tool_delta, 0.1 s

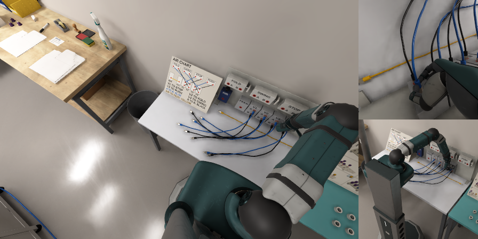R 687 896 368, 78 61 11, -61 74 27, 2, tips 20 35 106, 19 58 107, 6 45 63. Base. Camera 1846, 0 90 44, 100 0 0

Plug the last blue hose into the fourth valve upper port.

R500500500500500500498t499513494i502487493m500499500
